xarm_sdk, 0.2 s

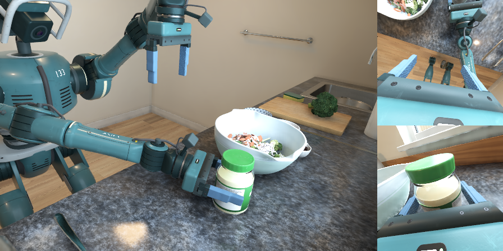R 774 135 58, 90 42 -15, 42 -91 0, 94. L 533 142 262, 1 0 -100, 10 -100 0, 110. Camera 964 -315 410, -56 72 -41, 77 64 8
right.set_servo_cartesian([774.5, 134.9, 57.5, 179.8, -81.5, 25.2])
right.set_gripper_position(724)
left.set_servo_cartesian([533.4, 142.3, 261.7, -179.9, -0.4, 5.6])
left.set_gripper_position(849)

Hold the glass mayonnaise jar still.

right.set_servo_cartesian([773.7, 135.1, 56.3, 178.0, -81.3, 27.0])
right.set_gripper_position(733)
left.set_servo_cartesian([533.4, 142.3, 261.6, -179.9, -0.4, 5.6])
